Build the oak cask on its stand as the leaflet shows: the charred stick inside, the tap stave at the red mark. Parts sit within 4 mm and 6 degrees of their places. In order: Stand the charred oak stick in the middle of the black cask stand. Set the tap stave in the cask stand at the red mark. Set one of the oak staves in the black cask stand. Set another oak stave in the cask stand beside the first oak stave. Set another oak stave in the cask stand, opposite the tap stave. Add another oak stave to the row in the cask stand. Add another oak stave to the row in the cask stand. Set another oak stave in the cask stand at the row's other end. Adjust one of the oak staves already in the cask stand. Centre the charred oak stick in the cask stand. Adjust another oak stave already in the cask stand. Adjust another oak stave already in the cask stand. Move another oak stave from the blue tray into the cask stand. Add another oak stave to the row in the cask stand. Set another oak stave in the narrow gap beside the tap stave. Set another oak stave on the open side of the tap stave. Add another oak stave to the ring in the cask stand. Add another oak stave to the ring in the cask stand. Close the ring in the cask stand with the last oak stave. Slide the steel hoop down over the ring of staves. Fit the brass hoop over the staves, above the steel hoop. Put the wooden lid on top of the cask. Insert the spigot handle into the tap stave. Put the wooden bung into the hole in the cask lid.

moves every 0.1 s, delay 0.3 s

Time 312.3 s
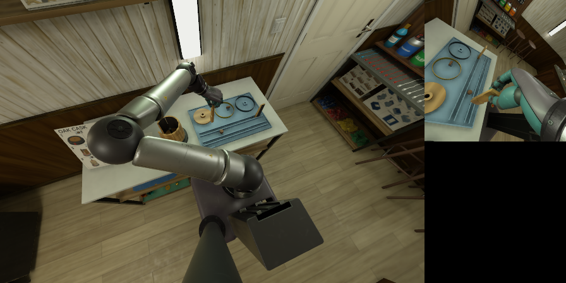C564 R502641371497600500598503520007t515535625i524556626m506558625r490542557l478542551e455563282

R450500493500491500500
R461500495500493501500
R472499496500495501500
R483499497500496501500t503512497m499497499r500501500
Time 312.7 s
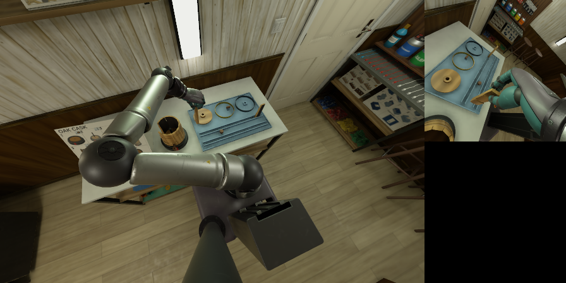C564 R480641368498600500594502533007t515535625i524557626m506558625r490542557l478542551e454566272

R492499498
hold
hold
hold
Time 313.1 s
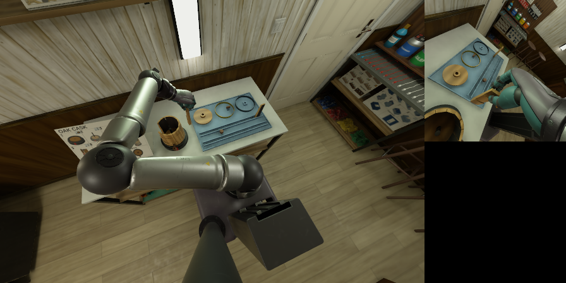C564 R471641367497600499592503538007t515536625i524557626m506558625r490542557l478542551e453567268

hold
hold
R503499500
hold
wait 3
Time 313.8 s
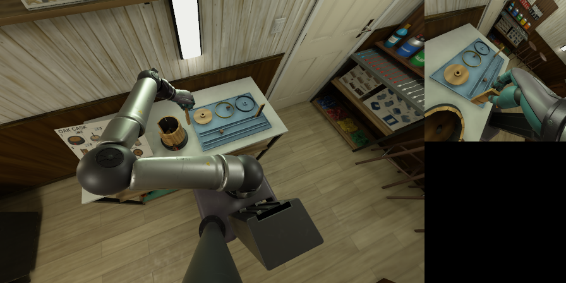C564 R470641367497600499592503539007t516536625i524557626m506558626r490543557l478542551e453567268

R494500497
R483500495500501500500
R468499492
R456499490t501511496
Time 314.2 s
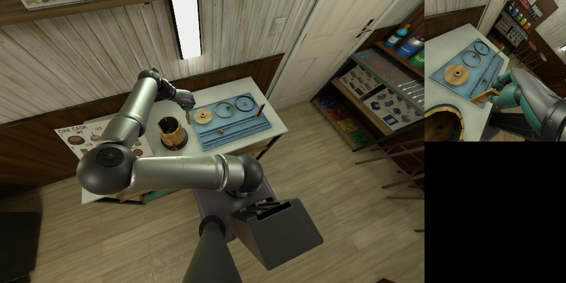C564 R470641367497600499592503539007t516536625i524557626m506558626r490543557l478542551e453567268

R445499489500501499500
R439500487e491520499
R436500486500502500500e490522502
R435500486500502500500
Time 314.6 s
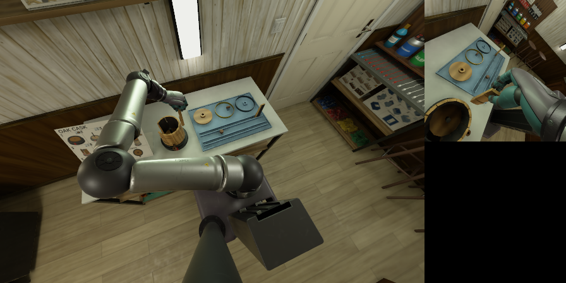C564 R459641365497600499592503538007t515536625i524557626m506558626r490543557l478542551e452569267

R435499486
R436500487500501500500
R440508487500501500500
R448519489
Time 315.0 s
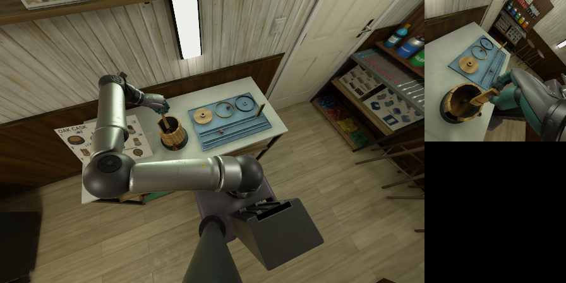C564 R437641361499600500593501536007t515536625i524557626m506558626r490543557l478542551e449576267

R467537492501500499500
R486552495502498498500e490535503
R501561497502497496500e491538497
R508561499502497495500e494537495
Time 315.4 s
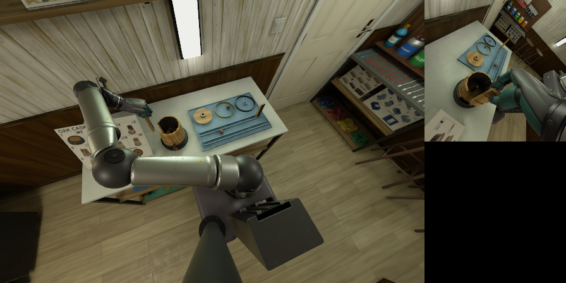C564 R417645357500600500594500535007t515536625i524557626m506558626r490543557l478542551e446583273

R512553501e495532498
R513544503501498498500
R512531504
R510522503
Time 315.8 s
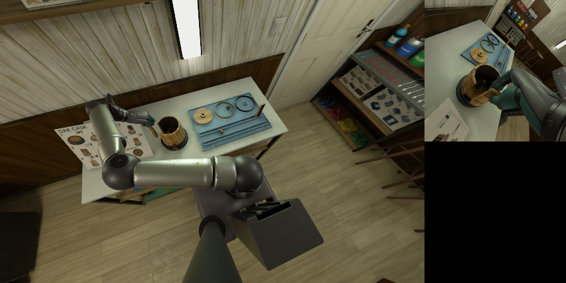C564 R416665356505600503592495538007t515536625i524557626m506558626r490543557l478542551e443595274

hold
R504505500500500501500
hold
hold
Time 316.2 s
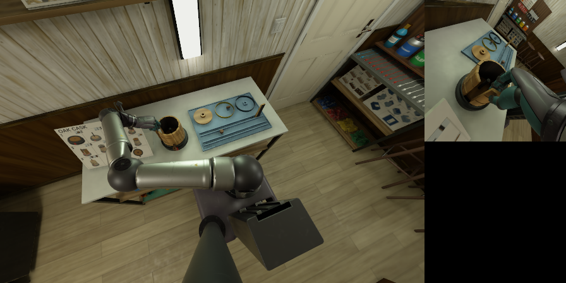C564 R420676357506600503592493539007t515536625i524557626m506558626r490543557l478542551e443601273

hold
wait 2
R501500499501500497500
R501501499502499495500
R501504499i498492497
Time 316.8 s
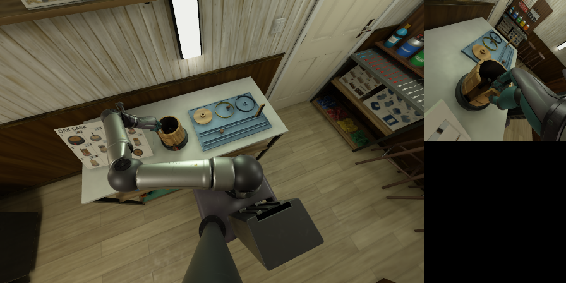C564 R420677357505600503592494539007t515536625i524557626m506558626r490543557l478542551e443602273

R502505499
R501504499
R500503499
R499502498
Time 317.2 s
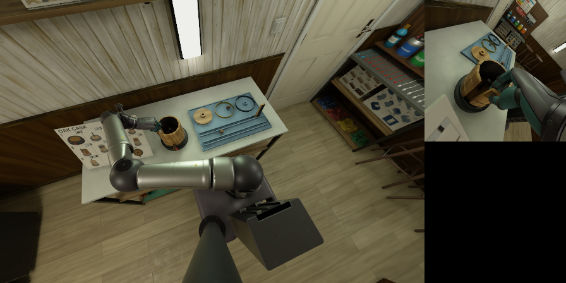C564 R420678357510599505591489540007t515536625i524557626m506558626r490543557l478542551e442604273

R499501498
R499501498
R500502498
R502504499500500501500
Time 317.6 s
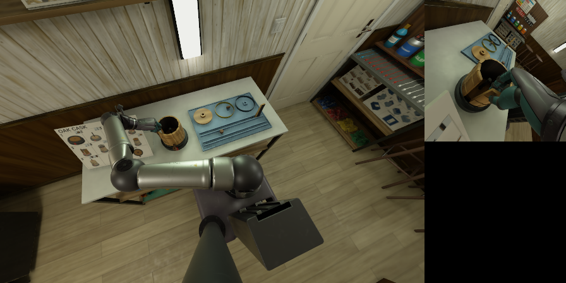C564 R419679357510599505591489540007t515536625i524556626m506558626r490543557l478542551e442605273

R505506500499499502500
R508507501498498504500
R509507502498498504500
R508507502498498504500
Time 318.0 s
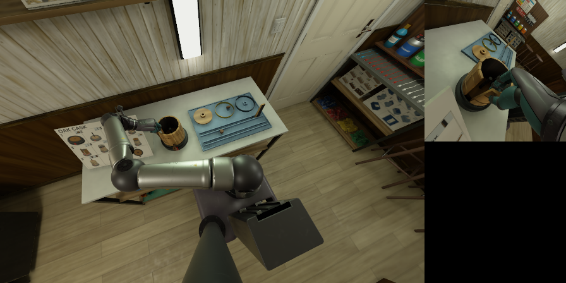C564 R419680357509599505591490540007t515536625i524556626m506558626r490543557l478542551e442605274

R506506501499498503500
R505505500499499502500
R503503500
R502502500
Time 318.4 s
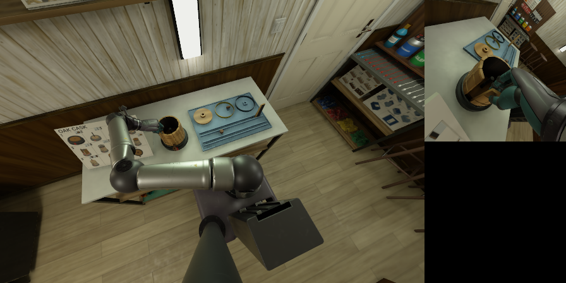C564 R421683357505600503591494542007t515536625i524556626m506558626r490543557l478542551e442604273

hold
hold
hold
R502499499
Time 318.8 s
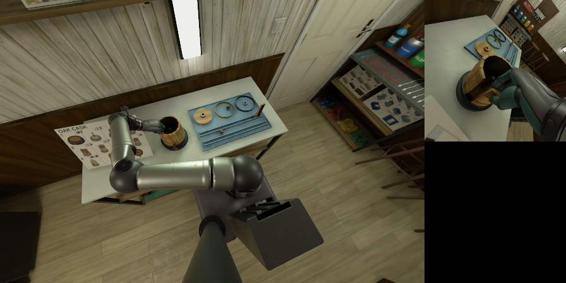C564 R422684358504600502590496543007t515536625i524556626m506558626r490543557l478542551e442604273

R502499498
hold
R502499498
hold
R502500499
hold
R501501499t502508498i499495498
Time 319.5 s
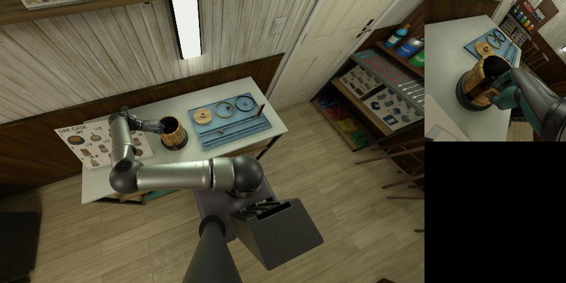C564 R422684357504600502590496543007t515536625i524556626m506558626r490543557l478542551e442604272

Rt501503499i500498499m500499499
Rt500499500i500501500m500501500
Rt500497500i500503500m500504500
Rt500495500i500505500m500505500
Rt500491499i500510499m500509500r500500503l500500503
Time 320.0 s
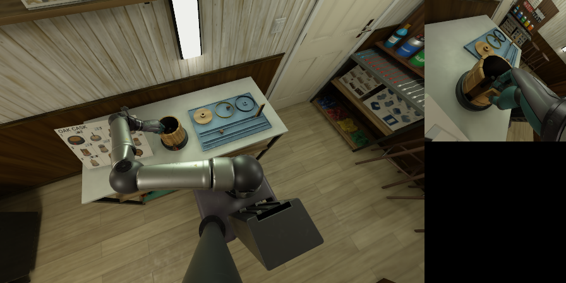C564 R422684357504600502590496543007t515536625i524557626m506558626r490543557l478542551e442604272

Rt500494500i500507500m500505500r500500504l500499503
Rt500497500r500498506l501498506
Rr500499504
Ri500499500m501499500l500500503
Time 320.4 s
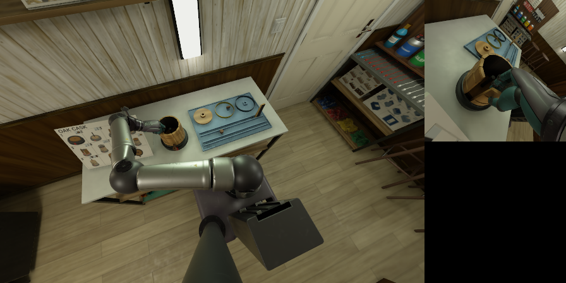C564 R422685357504600502590496543017t515530625i524562626m506564625r490543557l478542552e442604272

Rr500500502l500500502
Rr500500502l500500502
hold
Rr500499501
